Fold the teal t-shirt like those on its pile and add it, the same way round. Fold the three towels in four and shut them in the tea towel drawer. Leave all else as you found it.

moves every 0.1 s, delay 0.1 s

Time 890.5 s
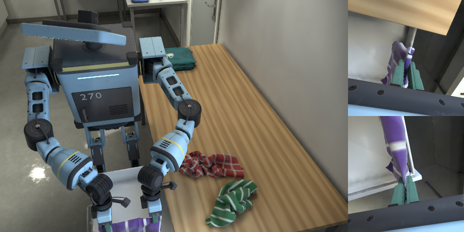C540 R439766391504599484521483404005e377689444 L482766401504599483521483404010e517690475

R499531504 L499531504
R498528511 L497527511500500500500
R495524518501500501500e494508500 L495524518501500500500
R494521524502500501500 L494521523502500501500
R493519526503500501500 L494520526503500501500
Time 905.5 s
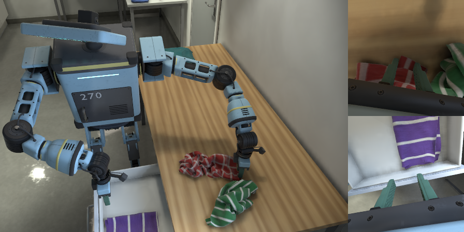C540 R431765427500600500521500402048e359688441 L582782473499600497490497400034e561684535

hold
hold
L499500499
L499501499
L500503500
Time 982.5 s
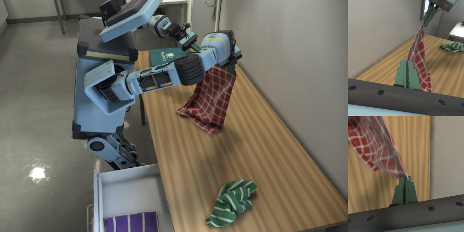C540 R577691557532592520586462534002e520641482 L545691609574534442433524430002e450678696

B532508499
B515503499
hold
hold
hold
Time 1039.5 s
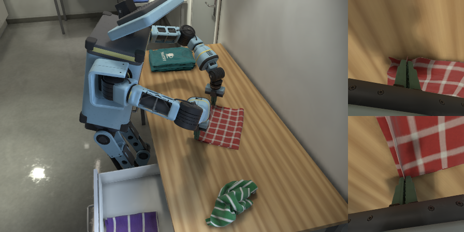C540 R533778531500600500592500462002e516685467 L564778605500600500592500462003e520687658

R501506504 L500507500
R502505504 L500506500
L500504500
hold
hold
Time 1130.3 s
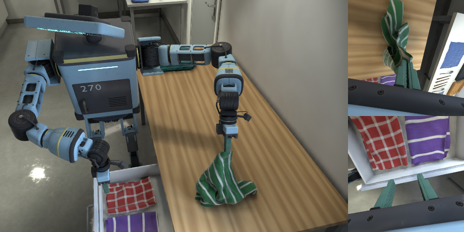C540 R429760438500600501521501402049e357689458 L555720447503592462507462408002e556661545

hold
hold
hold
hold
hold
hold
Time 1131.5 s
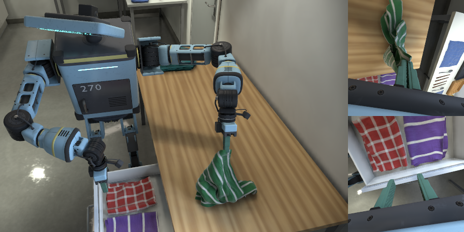C540 R428758438506600500518499402049e352689458 L553716447503593462507462408002e556659545

R492489499500504489500e470497501 L489478498501499500500
R491487498500505488497 L488475497501499501500
R491486498500506487497 L487474497501499501500
R492487499500506487500 L487475497501498500500
R492486498499505487500 L486474497
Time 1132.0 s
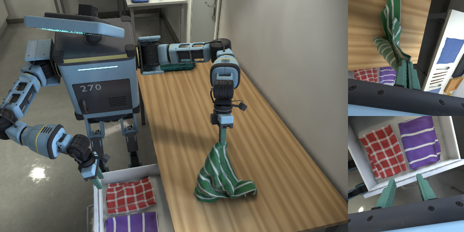C540 R424752438526596497508495400046e336689459 L548704446503593464510463407002e555654543

R492486498499505486500 L485474497501499500500
R492487499499505486500 L484474497
R493487499499505487500 L482473496501499500500
R493486499499504487500 L482473496
R493487499499504486500 L481473496500499500500e494485492
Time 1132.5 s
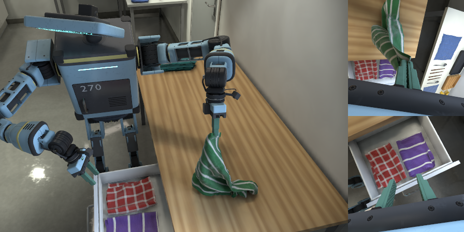C540 R420745437549587491496491400046e320691465 L539690444504593465512464407002e552648539

R493487499499504486500 L480473496e491483492
R494487500499504486497 L480473497500499500500
R494487500499504486500 L480474497
R493486499499504486500 L480473496500499500500
R494486499499503487500 L479473496
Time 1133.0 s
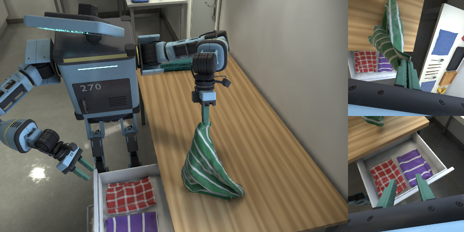C540 R416737437568571484486491401043e307693473 L529675442505593465513464408002e548640535

R494487500499503487500 L477473497500499500500
R496486500499503487500 L476473497
R496487500499503488500 L474474497500499500500e485481490
R497487501499503488500 L473474497e484480492
R498487501499503489500 L472474497500499500500
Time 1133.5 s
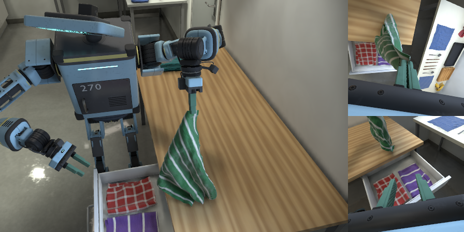C540 R414730436582553477478492403043e298695480 L516661441506593464515464408002e541632529

R499486501500503489500 L471473497
R499487501500503489500e492499507 L470474497
R498487501499503489500 L471475497499499500500
R498487501499502489500 L471475497
R498488501500502490500 L474477498
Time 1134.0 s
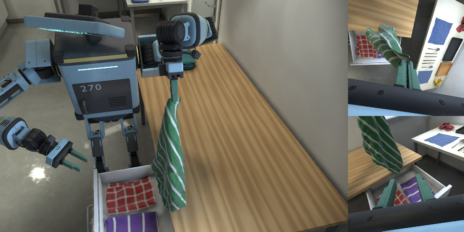C540 R413723437589535472471496404043e294695485 L500647440506593464516463408002e531622524

R498490501500502491497 L477480497
R499491501499502493500 L481484498
R499493501500501494500 L484487498500499500500
R500494500500501495500 L488489499
R500496500500501497500 L492492500
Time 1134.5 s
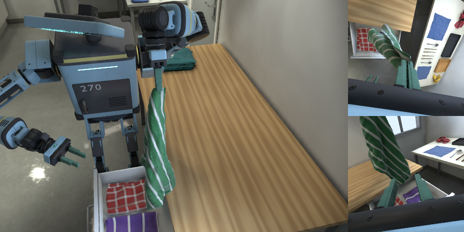C540 R412717438593520469468499405040e292696487 L488637439507593464517463409002e522616520

L496497500
L499499500
hold
hold
hold
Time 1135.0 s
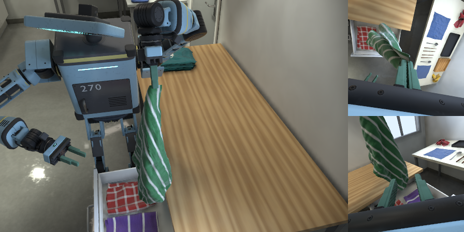C540 R412716438593518468467500406040e291697488 L486635439507593464517463409002e520615519

hold
hold
hold
hold
hold
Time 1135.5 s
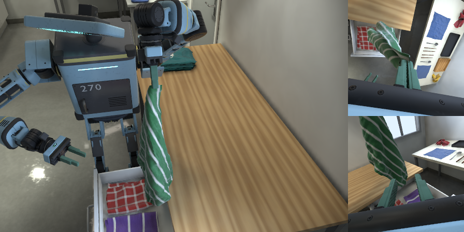C540 R412716438593518468467500406040e291697488 L486635439507593463517463409002e520615519

hold
B500500503
B500500510
B500501520
B501501529
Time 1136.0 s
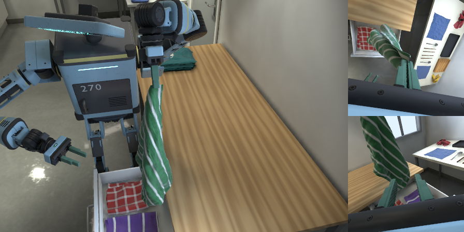C540 R413716438593518469468500405040e292697486 L488635440507593464518463409002e520615520

B501501539
R500500499 B501502548
B500502555
B501502562
B501502568
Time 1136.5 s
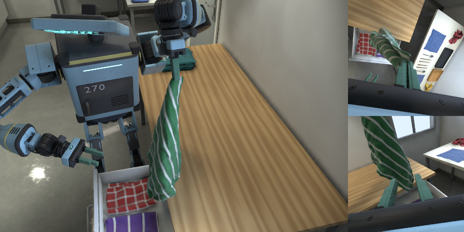C540 R433716439597518484483500401040e306697469 L506635452513593465532463413002e526615537

B501502573
B501502577
B501503580
B501503581
B501503581
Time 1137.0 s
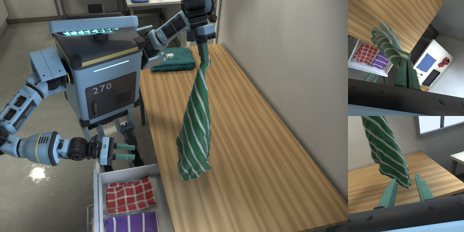C540 R466716449598518511511500401040e336697443 L533635482522593470555463425002e529615569

B501502580
B501502578
B501502574
B501502569
B501502563
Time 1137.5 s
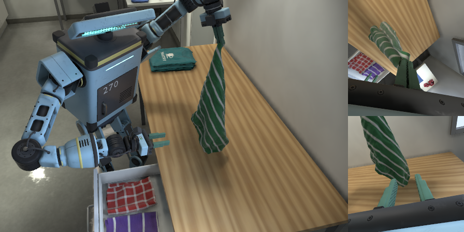C540 R497716469590518539540500408040e374697425 L551635521530593478574463444002e522615603

B501502557
B500502549
B500502541
B500501532
B501500522
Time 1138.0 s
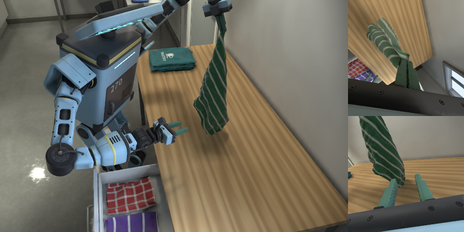C540 R514716488581518556557500418040e403697420 L557635550533593484584463460002e511615624

B500500512
B501501507
B505502514
B510503531
B515506548
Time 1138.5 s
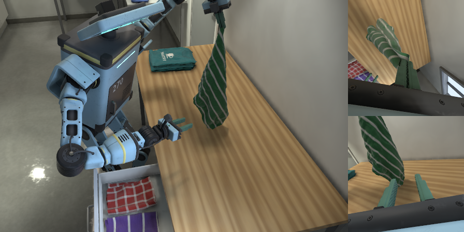C540 R519716494577518561562500422040e412697420 L558634558534593486586463465002e508615629

R502501501500500500500 B519508559
B521508565
B520508566
B519508562
B516507552
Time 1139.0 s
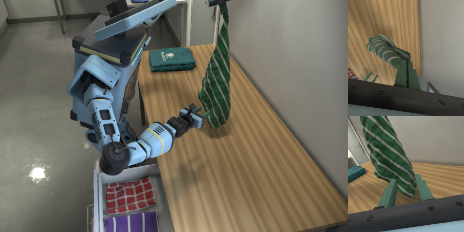C540 R541717518562518576577500437040e453697422 L566635589536593494592463485002e502615648

B512504538
R500500499 B506502520
hold
hold
hold
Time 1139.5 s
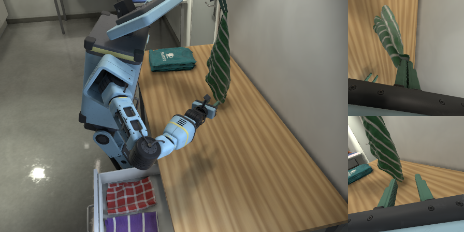C540 R551717533553518583584500446040e475697428 L567635606537593498593463496002e496615657

hold
hold
hold
hold
hold
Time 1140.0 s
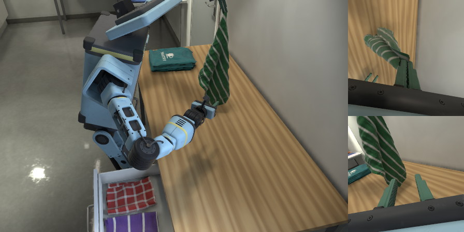C540 R551717533553518583584500446040e474697428 L567635606537593498593463496002e496615657

hold
hold
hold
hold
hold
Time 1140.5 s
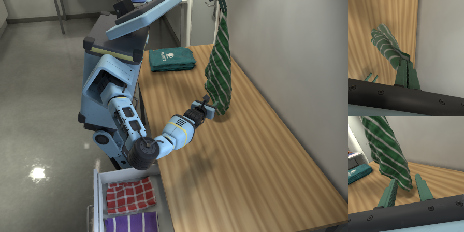C540 R551716533553518583584500446040e474697428 L567635606537593498593463496002e496615657

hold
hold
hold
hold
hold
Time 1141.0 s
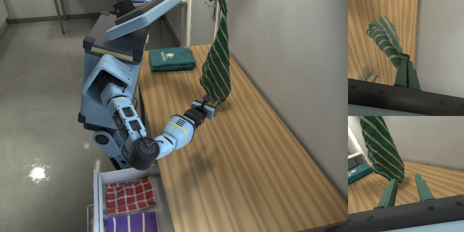C540 R551716533553518583584500446040e474697428 L567635606537593498593463496002e496615657

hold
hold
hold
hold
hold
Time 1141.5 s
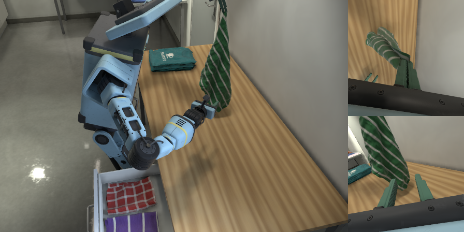C540 R551716533553518583584500446040e474697428 L567635606537593498593463496002e496615657

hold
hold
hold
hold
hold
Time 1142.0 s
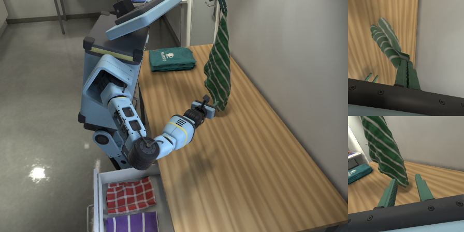C540 R551716533553518583584500446040e474697428 L567635606537593498593463496002e496615657

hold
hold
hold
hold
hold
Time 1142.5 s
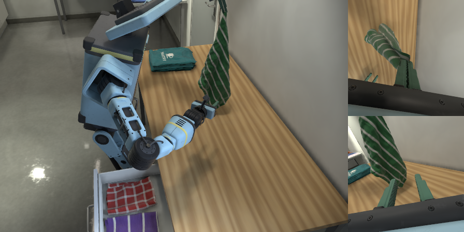C540 R551716533553518583584500446040e474697428 L567635606537593498593463496002e496615657

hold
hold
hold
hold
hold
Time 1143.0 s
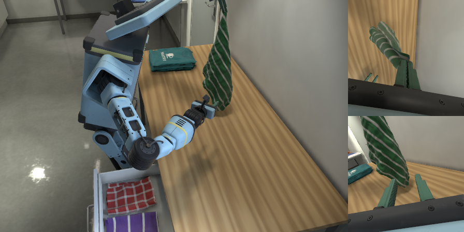C540 R551716533553518583584500446040e474697428 L567635606537593498593463496002e496615657

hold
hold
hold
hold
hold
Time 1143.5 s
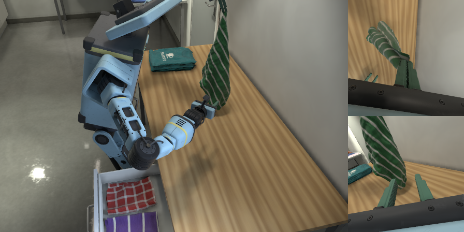C540 R551716533553518583584500446040e474697428 L567635606537593498593463496002e496615657

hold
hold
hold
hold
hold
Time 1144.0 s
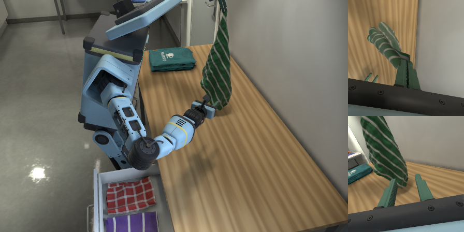C540 R551716533553518583584500446040e474697428 L567635606537593498593463496002e496615657

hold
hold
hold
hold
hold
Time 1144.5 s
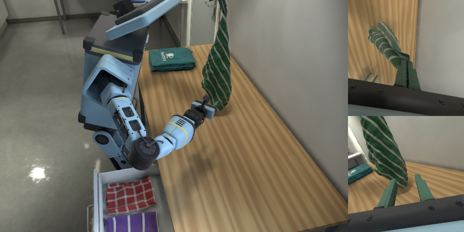C540 R551716533553518583584500446040e474697428 L567635606537593498593463496002e496615657

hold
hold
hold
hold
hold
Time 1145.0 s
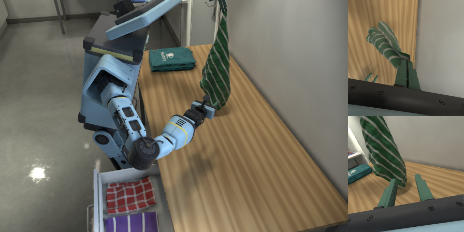C540 R551716533553518583584500446040e474697428 L567635606537593498593463496002e496615657

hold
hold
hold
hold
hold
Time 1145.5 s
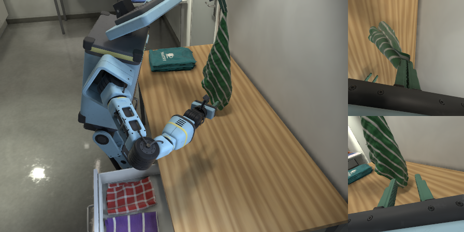C540 R551716533553518583584500446040e474697428 L567635606537593498593463496002e496615657

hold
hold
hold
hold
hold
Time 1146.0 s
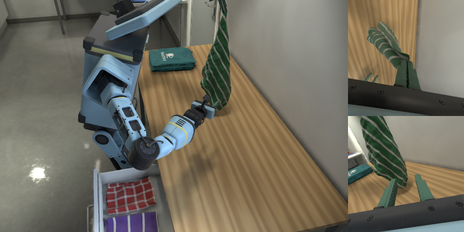C540 R551716533553518583584500446040e474697428 L567635606537593498593463496002e496615657

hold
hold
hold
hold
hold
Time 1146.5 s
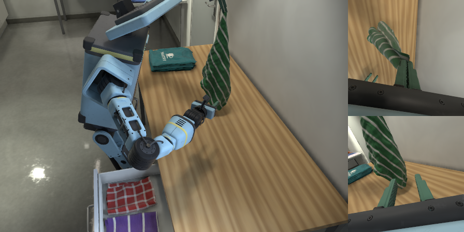C540 R551716533553518583584500446040e474697428 L567635606537593498593463496002e496615657

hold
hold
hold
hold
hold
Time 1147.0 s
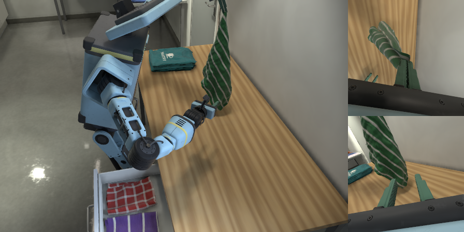C540 R551716533553518583584500446040e474697428 L567635606537593498593463496002e496615657

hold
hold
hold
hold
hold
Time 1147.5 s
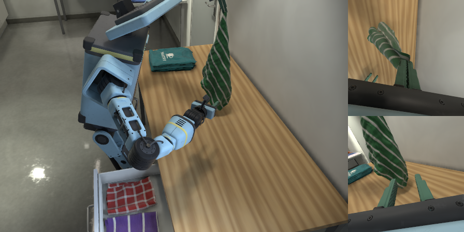C540 R551716533553518583584500446040e474697428 L567635606537593498593463496002e496615657

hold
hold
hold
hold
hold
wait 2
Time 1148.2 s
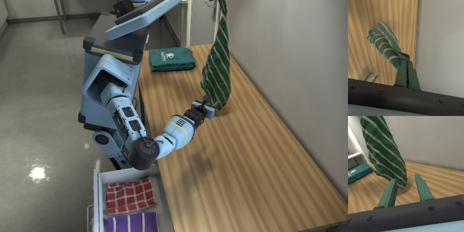C540 R551716533553518583584500446040e474697428 L567635606537593498593463496002e496615657

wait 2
L500500500499498500500
L500500500499496500500
L500500500498495500500
L500500500497493500500
L500500500496491500500
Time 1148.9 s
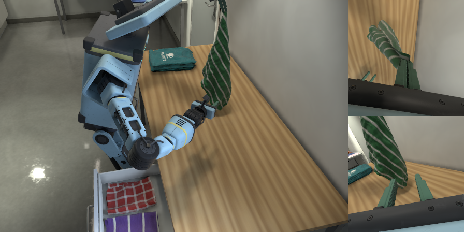C540 R551716533553518583584500446040e474697428 L567635606537593498593463502002e496615657

L500500500496489500500
L500500500495487500500
L500499500494486500500
L500499500494485500500
L500500500494485500500
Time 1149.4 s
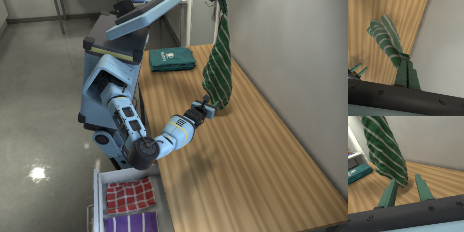C540 R551716533553518583584500446040e474697428 L567635606537593498590465526002e496615657

L500501500494485500500
L500500500494485500500
L500499500494485500500
L500499500494485500500
L500500500494485500500
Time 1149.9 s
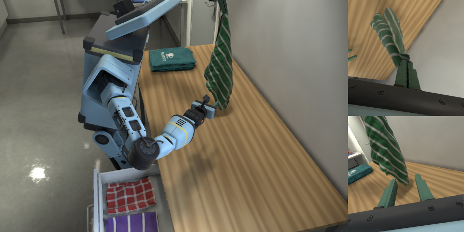C540 R551716533553518583584500446040e474697428 L567635606537593498578469554002e495614657

L500500500494485500500e496496499
L500500500494485500500
L500500500494485500500
L500500500494485500500
L500500500494485500500
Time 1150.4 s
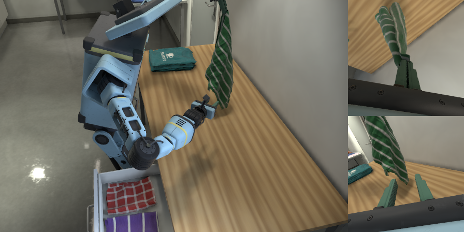C540 R551716533553518583584500446040e474697428 L567635606537593499560477577002e494613656

L500500500494485500500
L500500500494485500500
L499499500494485500500
L500499500494485500500
L500500500494485500500
